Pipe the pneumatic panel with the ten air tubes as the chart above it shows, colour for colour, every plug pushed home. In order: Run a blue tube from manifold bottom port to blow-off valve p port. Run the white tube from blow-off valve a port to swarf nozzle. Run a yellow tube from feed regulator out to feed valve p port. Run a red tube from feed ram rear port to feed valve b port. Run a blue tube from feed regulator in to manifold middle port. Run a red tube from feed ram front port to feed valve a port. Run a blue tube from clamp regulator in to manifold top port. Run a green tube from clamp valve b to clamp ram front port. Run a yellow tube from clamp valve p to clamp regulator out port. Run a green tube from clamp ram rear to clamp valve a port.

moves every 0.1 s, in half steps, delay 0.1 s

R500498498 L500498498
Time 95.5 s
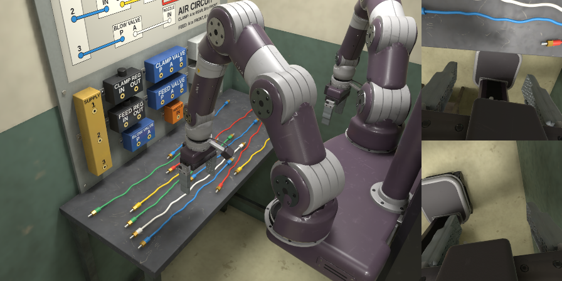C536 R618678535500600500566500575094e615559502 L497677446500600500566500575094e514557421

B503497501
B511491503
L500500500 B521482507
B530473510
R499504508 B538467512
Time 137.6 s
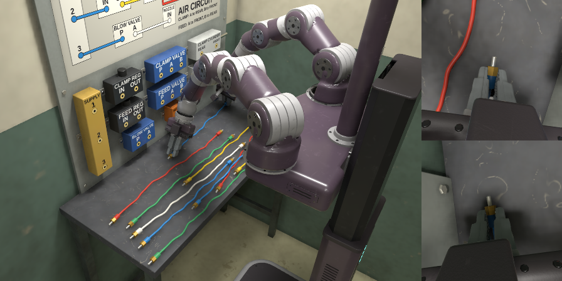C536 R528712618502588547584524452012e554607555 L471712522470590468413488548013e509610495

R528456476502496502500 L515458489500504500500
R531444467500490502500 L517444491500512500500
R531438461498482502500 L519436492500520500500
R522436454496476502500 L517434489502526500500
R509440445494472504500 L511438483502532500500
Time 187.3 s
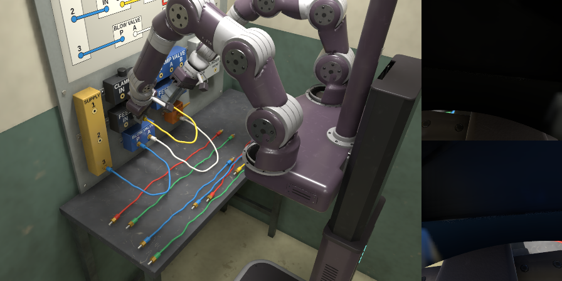C536 R468665537440579487550550571026e548570523 L449664510485585550553464577026e494560456

R551500512501518492500 L504488448496482500500
R555520513501526490497 L501504438492474499497
R557534515501530488500 L498516434490470499500
R559542515503534488500 L498524430490466499500
R563546513503536488500 L500526428490464499500
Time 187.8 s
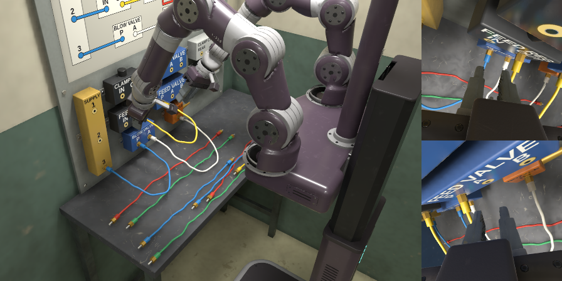C536 R481667540444583498565546560023e555566521 L449662495477587542538468587023e497555450

R565544511503534486500 L502526428490466499500
R565544511503534486500 L502524428490466499500
R561544513503536486500 L500526432490464499500
R555538513503536486500 L498526434488464499500
R549530512503534486500 L499526442488464499500
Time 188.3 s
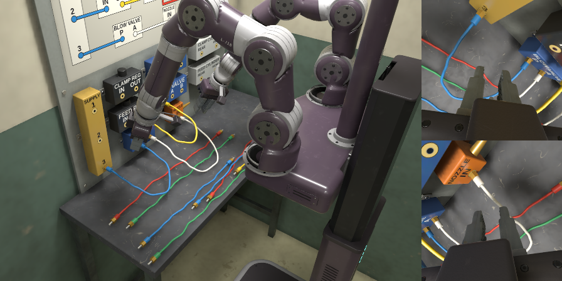C536 R498679544457589517586535536023e559571518 L449669476467591526507475597023e500558445

R545526510503534488500 L500528450490464499500
R539520509503534488500 L498530456490464499500
R535516509503534486500e468496503 L498530458490466499500
R535516509503534486500 L499530460490466501500
R533516509503534488500 L499528462490464501500e487526511
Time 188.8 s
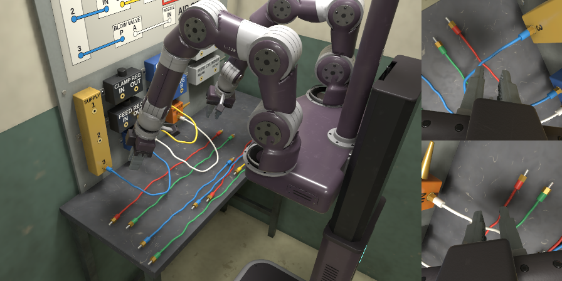C536 R510686548478593531598522504023e554573517 L448678462463593504472485595023e500565445

R535516509503534488500 L501528462490464499500
R535514509503534488500 L499528462490466499500
R535514507503534486500 L501528462490466499500
R535514507503534486500 L501528462490466501500
R535514507501534488500 L501528462490466501500
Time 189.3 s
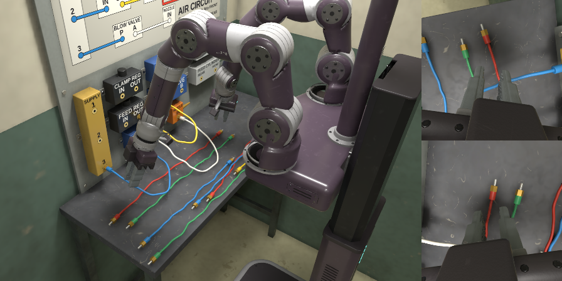C536 R518691550498593537596511475023e548575518 L447686452466593486445493583023e495571447

R535514507503534488500 L501528462490466499500
R533518505503532488500 L501530464490468499500
R527524506501526490500 L503536470492472501500
R520534504501520492500 L502540478494478501500
R514542503502512496500 L503544486496488500500
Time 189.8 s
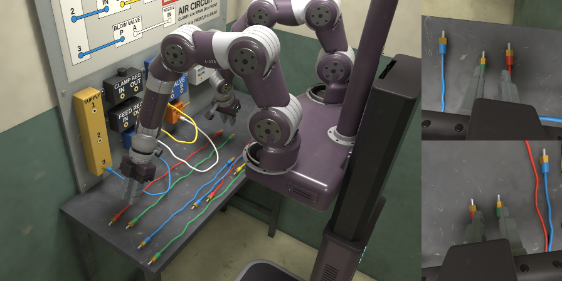C536 R526697552521591535584501446023e542583521 L447696442475591467421500561023e488582449

R508540501502506498500 L501542492498494500500
R504530500 L502532498
R502516498 L504518500
R502506500
R502500500
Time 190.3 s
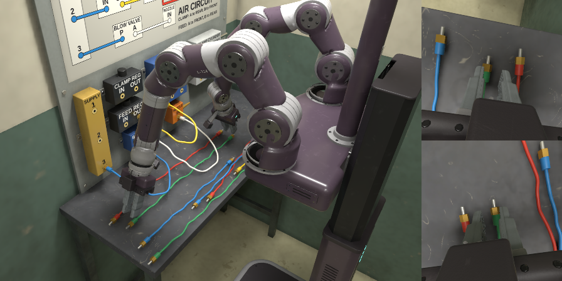C536 R528705552525590535582500442023e539589522 L447705440477591465418501557023e486589450

hold
hold
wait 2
L502498502
hold
hold
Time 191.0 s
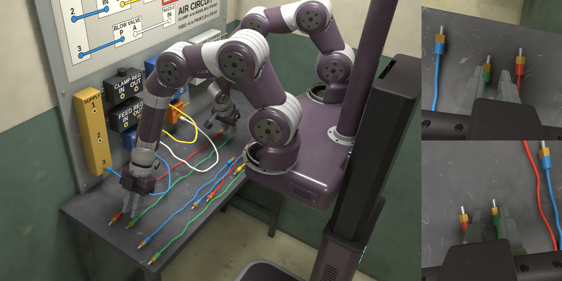C536 R528705552524590535582500443023e539589522 L447705441476591465418501558023e486589450

hold
R504510496 L506508496500500502500
R503522492498500502500 L509520491
R503528492 L509526491502498502500
R503528494 L506526496
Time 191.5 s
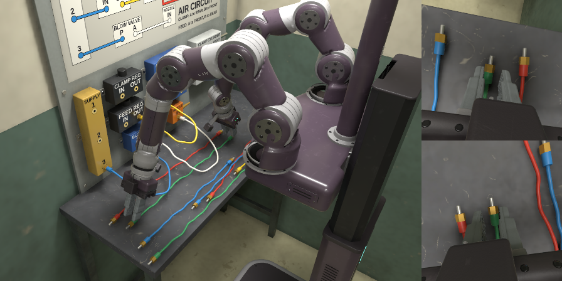C536 R528710551524591534582500443023e539593522 L448709439476591465418500557023e486593449

R502524498 L502522500
R502518500 L504518500
R502508500 L504508500
hold
hold
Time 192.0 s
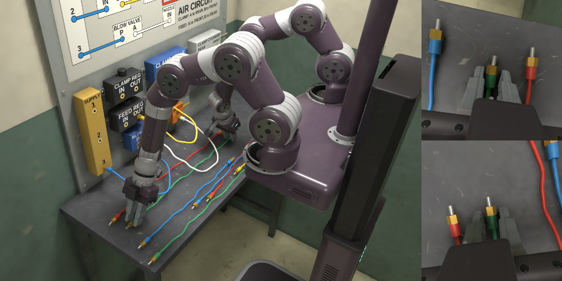C536 R528714551524591534582500443023e538596522 L448713439475591466418499557023e486596449

R500498500500500500477 L502500500500500500477
hold
hold
R502500500
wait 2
R502488498 L502490498
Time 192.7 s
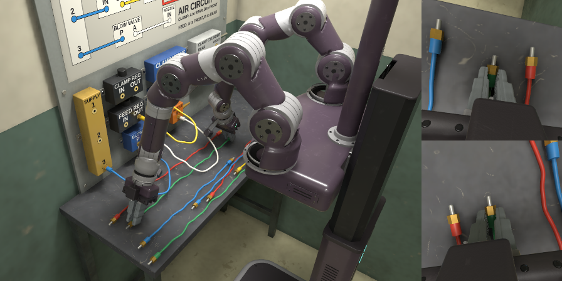C536 R528714551524591534582500443013e538596522 L448713439475591465418499557013e486596449

R504474498 L502476496
R506454496 L502454496
R507442491500502498500 L505440492
R514442475498502494500 L510438477498502500500
R521450460493502491500 L515448463
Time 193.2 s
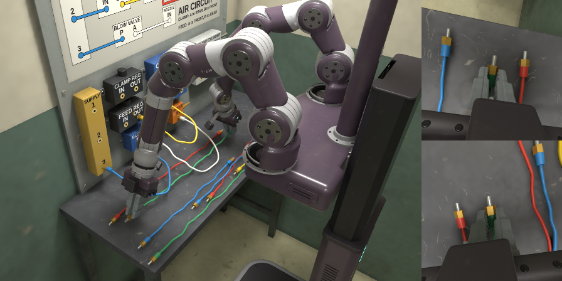C536 R529703549524591534582500442013e540588520 L449703438475591466418499557013e488588448

R522478452493502489500 L518476454498502498500
R522508452493502489500e495500488 L518508454e494500476
R517536464495502492500e477530488 L513536465
R510554477 L506552479
R507556487498500498500 L505552490500502500500
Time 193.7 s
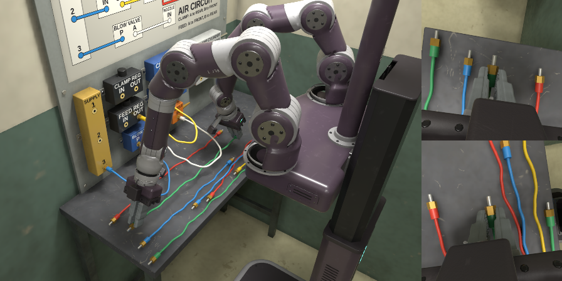C536 R533704538532590529580490441013e538585515 L453704427476591465419501558013e489585441

R505544494 L505540494
R506530496 L506526496
R504516498 L504514498
R502508500 L504506500
R502502500
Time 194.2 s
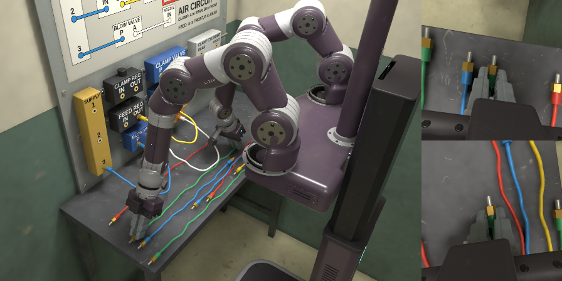C536 R534713537533590529580490441013e535595515 L453713426475591466419501559013e489594440

hold
hold
R502500500500500500510 L502498500500500500510
R502500500500500500509 L502498500500500500509
hold
L500498502
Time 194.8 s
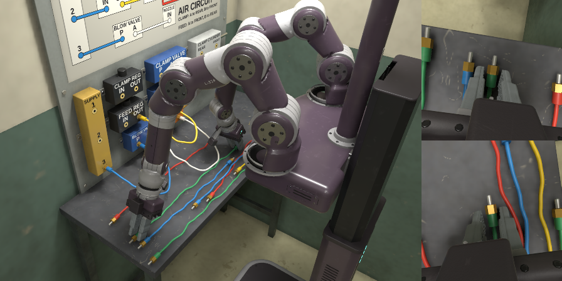C536 R534713536532590529580490442022e535595515 L453713426475591466419501559022e489595440

R504496502 L502494502
R504488502 L502486500
R502474502 L502474502
R498460504 L500462502
R491456515502500502500 L489458511
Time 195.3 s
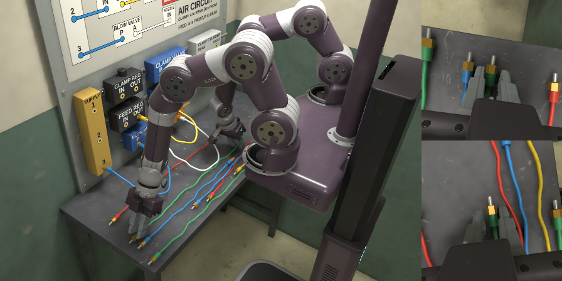C536 R534711537532590529580490442022e536592515 L453710426475591466419500559022e489592440

R478458530502500504500 L476460524
R464470547504500506500 L459472540500498500500
R451486562504498506500 L446488551
R447500567507498507500 L442500553500498500500
R451510560507498507500 L448510549500498500500
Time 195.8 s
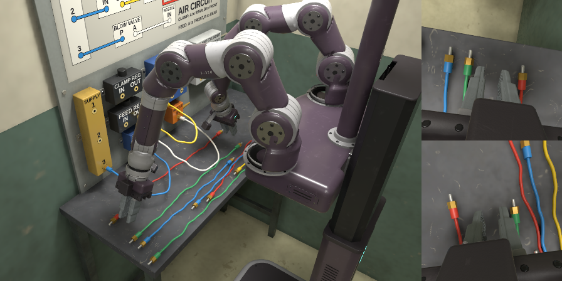C536 R526702547529591531581494442022e537587519 L444702434476591466419500558022e485587445

R464512545504498506500 L461512537
R478512530 L476510524
R491508515502500504500 L489506513
R498502504 L498502504
hold
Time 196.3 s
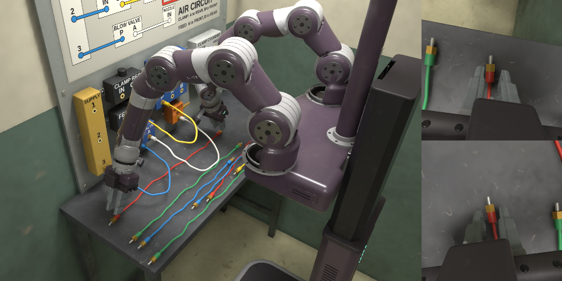C536 R517705558525591534582500442022e535592525 L434705443476591465418501558022e480593450

hold
hold
R502508502500498500500 L502506498500490502500
R502518502 L504514496500480502500
R502528502 L504520496500480500500
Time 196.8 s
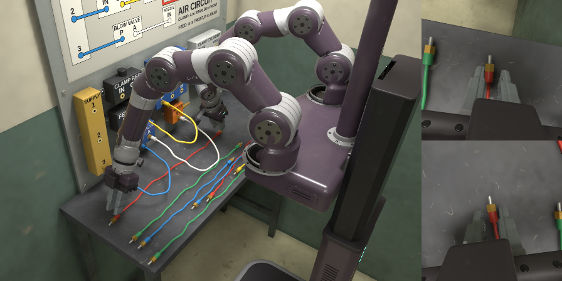C536 R516706558524591534582500443022e535593525 L434706443477591465417500555022e480593450

R500530502502498500500 L502524498500484500500
R502526500 L504526498
R502520500 L504520498500496502500
R504510500
L502500500
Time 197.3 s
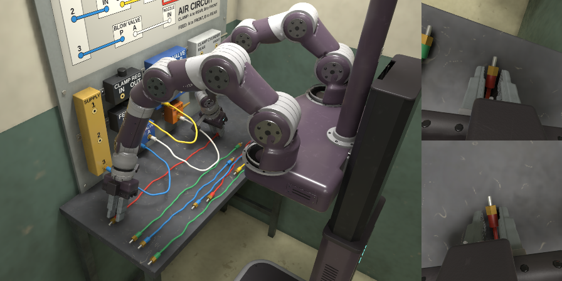C536 R516713558524590535583500444022e534600525 L434713442481591462410500544022e478600451

R502498500 L502498500500502500500
R502500500500500502478 L502498500500502500478
L502498500500500500500
R500498500
hold
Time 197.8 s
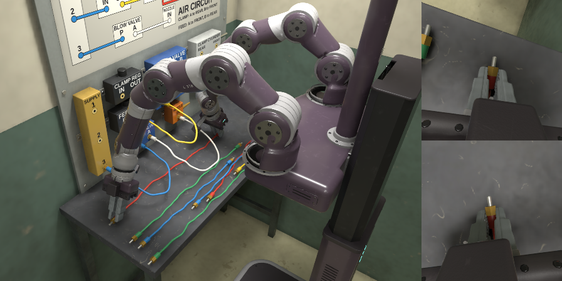C536 R517714558524590535583501444013e534600525 L434713442481591462411500545013e478600451

hold
hold
R504490498 L504490500
R508478495 L508478497
R515464491 L515462491
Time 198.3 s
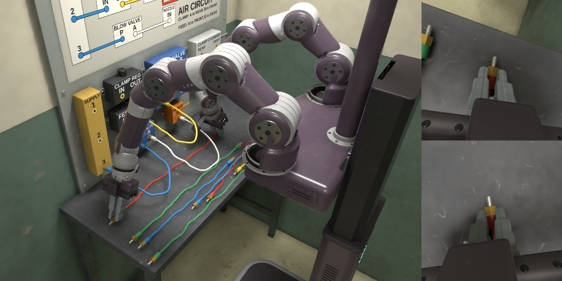C536 R517712558523590536583501444013e534599525 L435712442481591462411500545013e478600451

R525454484500498500500 L525452484500502500500
R538450473498494500500 L538448477502506500500
R551450462498492500500 L554448469504510500500
R564454448500488500500 L567452460504514502500
R571458442500486500500 L578456453504516502500
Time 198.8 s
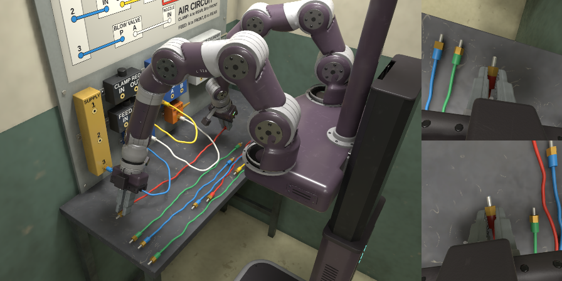C536 R525700551520591536585502448013e540586521 L444699437477591466414498550013e484586447

R575458439500484500500 L582460453506516499500
R572458444498482500500 L581460459506516499500
R557458459496480500500 L568460478506520499500
R536458479494480501500 L550458504506524499500
R510454505492476501500 L529456536508526501500
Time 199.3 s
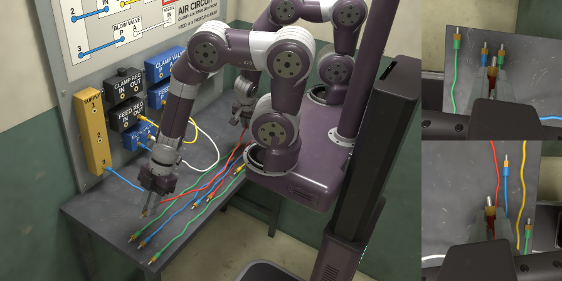C536 R542689537512592538593503464013e556571510 L464688428471592476424493565013e504572435

R488448529490470503500 L510456565510530501500
R474446544488468503500 L497454585512534501500
R466444549488468503500 L492452591512534501500
R464444549488468503500 L490452593512536501500
R464444549488468503500e500472522 L492454593514536503500e498460520
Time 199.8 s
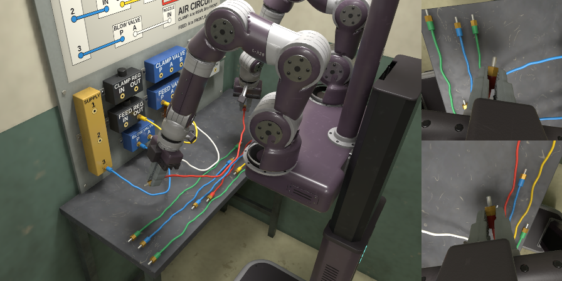C536 R536673547498596528600504494013e563554518 L464674450464593496450484585013e514559438

R466444547488468503500 L492452593514534503500
R468442545488468505500 L494452591514534501500
R470448545488468505500 L493454589512534503500
R470450545490470503500 L493454587512534503500
R470452543490468505500 L495456589514534503500
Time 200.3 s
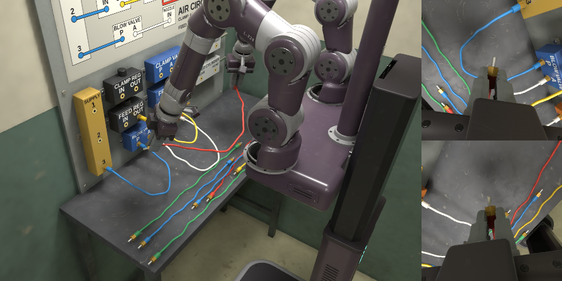C536 R527660559488598517598508520013e564545525 L462663472463592516476474594013e513551443

R470452543491466507500 L500458592514534503500
R473462540495468508500 L508466594512534503500
R479476540501470508500 L516478595512534503500
R485490537505472510500 L524488596514534503500
R491500535509472513500 L532498596514532501500
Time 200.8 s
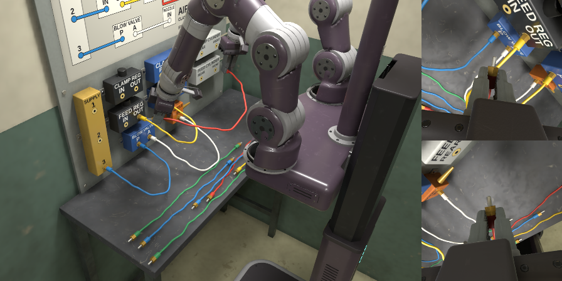C536 R520650571479597508587515546013e566543531 L464655497469588536506464593013e512548449

R493504535511472515500 L536502595512532501500
R493506535513474513500 L536504593512532503500
R491506535513474513500 L536506593512532503500
R493504535513474513500 L536504595514532503500
R493504531511476513500 L536504589512532503500
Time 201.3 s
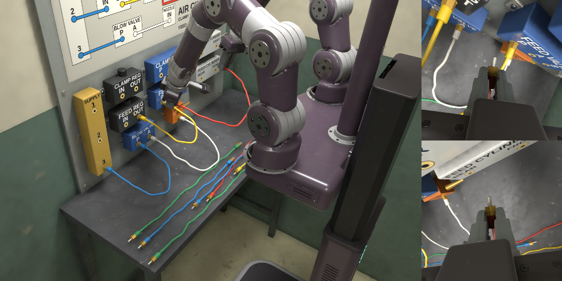C536 R517652582464593511569519570013e568548538 L474657525482582553536455582013e513556460

R492504527511478513500 L533502580510528501500
R496502520509482509500e505514510 L525502562510522501500e498528524
R497500512506486505500 L518500543508516501500e499524514
R498498504502492504500 L510498521
hold
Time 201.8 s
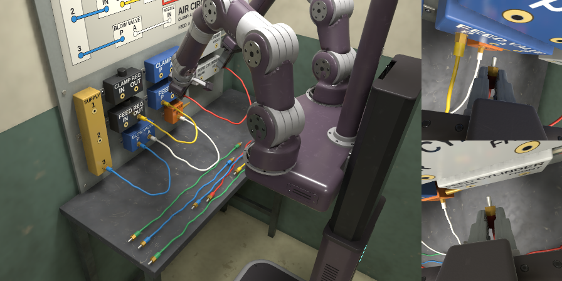C536 R516654588455589510556519580013e569552541 L480658540490579561550451571013e512562466

hold
hold
hold
hold
R500498496 L500500496
hold
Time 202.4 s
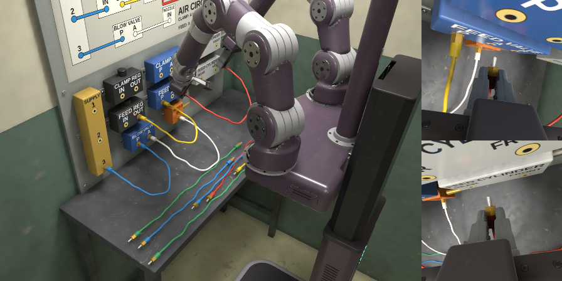C536 R516654587455589510556520580013e569552541 L480658540490579561550451571013e512562466

R502498496 L500498496
R502498496
hold
R500500496 L504500500
R493508491 L511502509
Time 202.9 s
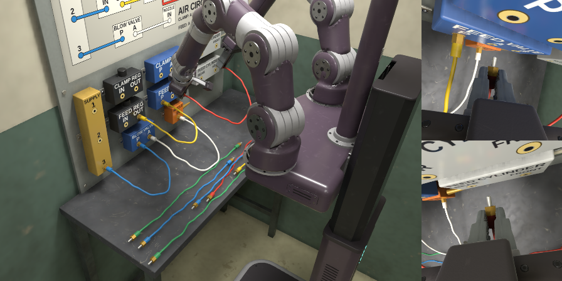C536 R516654587455589510556520580013e569552541 L480658540490579561550451571013e512562466

R486518481 L518506519
R482528473 L525512530
R477534468 L531516539
R475536466 L536514541
R475534468500500500500 L531514539
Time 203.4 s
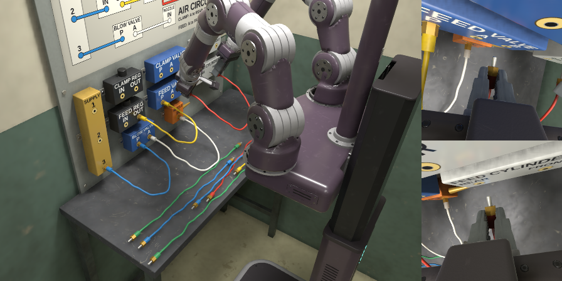C536 R511661581455589510556519580013e565555541 L486662548491579561550451572013e514565471

R476526478 L521510534502502500500
R479520488 L508508525
R482510498 L497504516
R490502503 L493504507
R496498500
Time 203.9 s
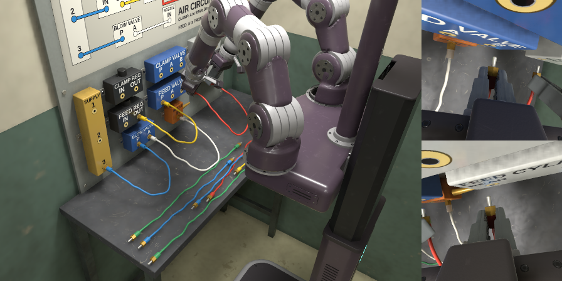C536 R505667578455589510556519580013e560560541 L489665556491579561550450571013e515569477

R500498498
hold
hold
hold
R502496506 L493500493
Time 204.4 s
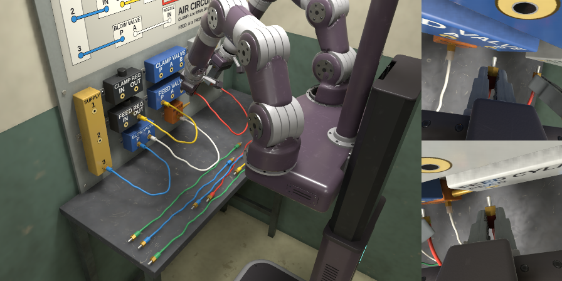C536 R505667578455589510556520580013e560561541 L489665556491578561550450571013e515569478

R505492514 L485500491
R501494512 L488500495
R496498504 L492502499
R494500502 L494502501
R492500503 L494500502
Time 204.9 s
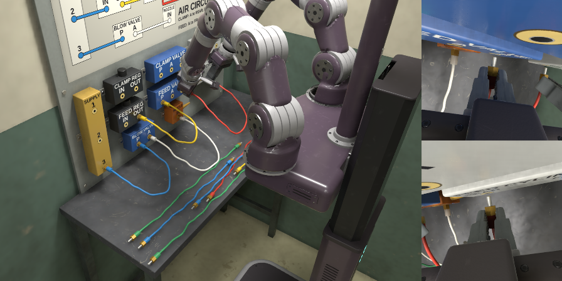C536 R504667582455589510556520580013e559561543 L485666556491579561550450571013e513570478

R492500503 L492500505
R492500503 L492500505
R491498507 L488498505
R487498509 L485498507
R489498507
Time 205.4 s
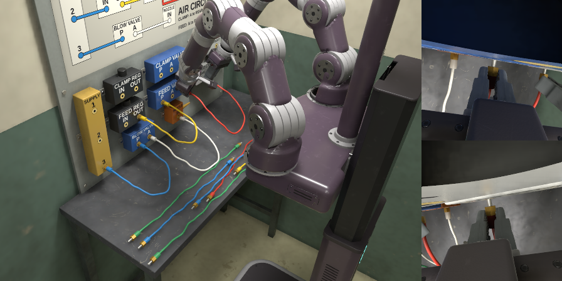C536 R502667583455589509556520580013e558562544 L484666558492579561550450571013e511571480

R494498504 L492498503
hold
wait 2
R489498509 L487498507
R481498514 L479498512
R477498516 L475498516
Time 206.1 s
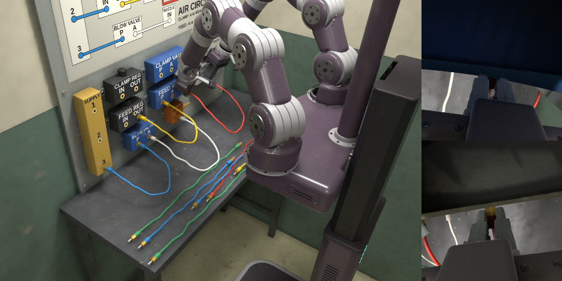C536 R502667583455589509556520580013e557563545 L483666558492579561550450571013e510571480

R474498520 L471498518
R477498518
L477498514
hold
hold
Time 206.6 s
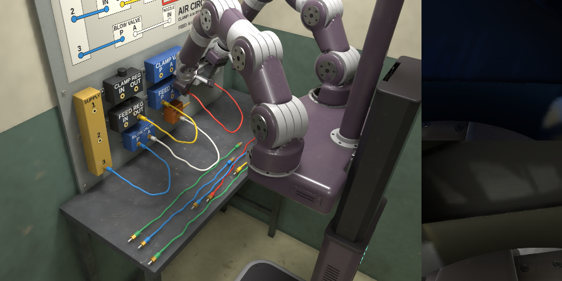C536 R501667584456589508556520580013e556564546 L482666559493579561550450571013e509571482

R491498507 L490498505
R502498500 L502498498
R506498498 L504498496
hold
R500498500 L500498496
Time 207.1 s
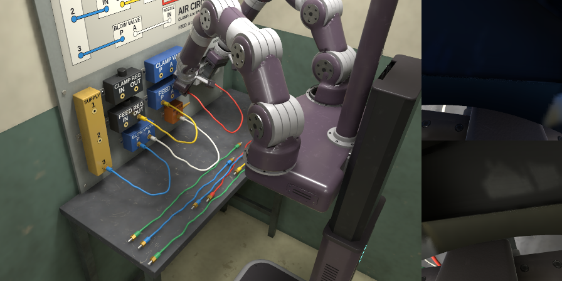C536 R501667584455589509556520580013e557562544 L482666559492579561550450571013e510571480

R498498502 L496498498
R496498502 L496498500
hold
hold
R498498502500500500513 L496498498500498500513
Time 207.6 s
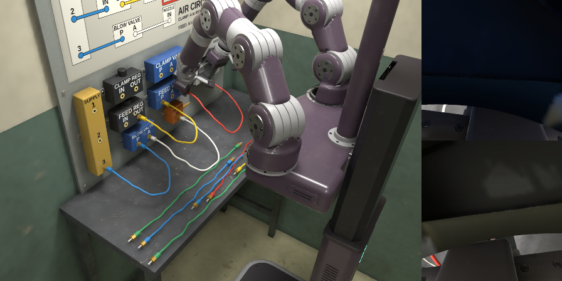C536 R501667584455589509556520580013e557563545 L482666559492578561550450571013e510571481

hold
hold
hold
R502496496 L500498498
R506490496 L499492492
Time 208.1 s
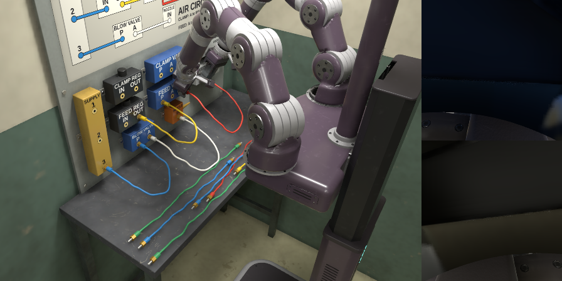C536 R500667584455589509556520580026e557563545 L482666559491579561550450571026e510571481

R512482497502502500500 L501484484
R522472494502504500500 L508478471498498500500
R529464488500508500500 L519476458498494500500
R539468481500514498500 L534484447494486501500
R546476476500522496497 L549498438490478499497
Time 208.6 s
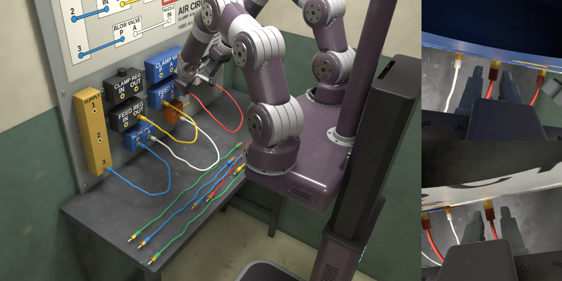C536 R504662584456589511559519579026e561558542 L483662554490579560548451573026e512566476

R550486474500528496500 L563514432486472497500
R552494470501532494500 L570524430484468497500
R551498468501534494500 L572526430484466497500
R553496465499536494500 L574528427484464497500
R553496465499536494500 L574528429484466497500
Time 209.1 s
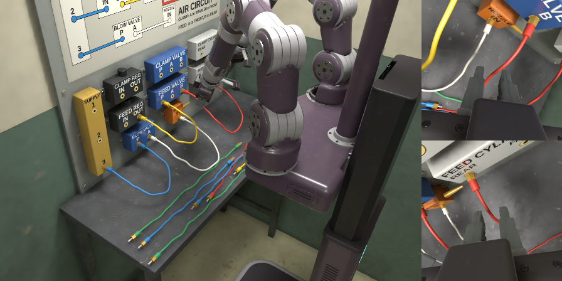C536 R518658577463590523578516561023e567550533 L499665537477585547526459588023e527562467

R553498467501534494500 L570526430484466495500
R552506470501534494500 L558528427482466496500e534484519
R548514470499534494500 L542528424482466496500
R544528474499536494500 L518530424484466497500
R540538477501536494500 L495530422484464497500
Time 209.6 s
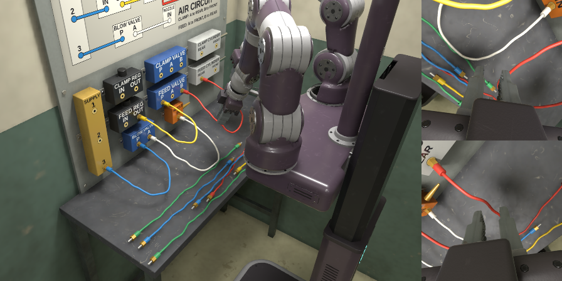C536 R531659569476591533594513532023e569545526 L516672518468592524495473596023e537561467

R536544477501534494500 L481530419484464497500
R534546475499534494500 L475530418484466497500
R534548477499534494500 L473530418484466497500
R536548479502534496500 L473528420484466497500
R536548479502534496500 L473528420484466497500
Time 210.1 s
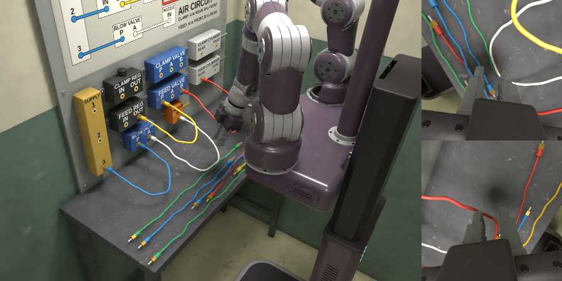C536 R541671563493592538600507500023e564552526 L511681497467594500463487592023e535564468

R536546477502534496500 L473528420484466497500e467516515
R534546477501534494500 L475526422484466497500e463520513
R534548477499534494500 L475526422484466497500e461522511
R534546475500534496500 L475526422484466497500
R534546477502534496500 L475528424486466499500
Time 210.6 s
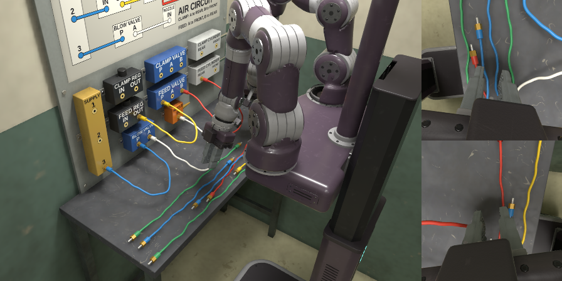C536 R551684558510592539595503468023e556563527 L504689476474594476435502576023e526569471

R530550479502530496500 L476532434488472499500
R525552482500524498500 L478538450488478499500
R517552487500516498500 L481542469492484501500
R509550493500508500500 L485544487496490500500
R506538496 L490536499
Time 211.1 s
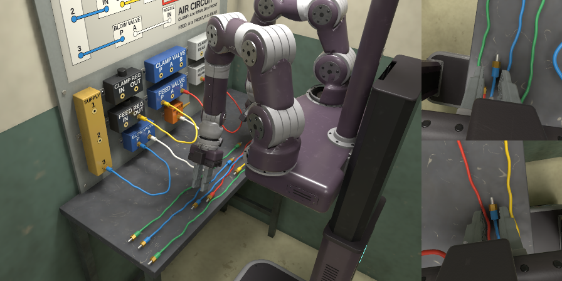C536 R558700553524591535583500444023e548580530 L497700460484590460418511556023e512581473

R504524496 L494524502
R502510498500500500500 L498512502
R500502498
hold
hold
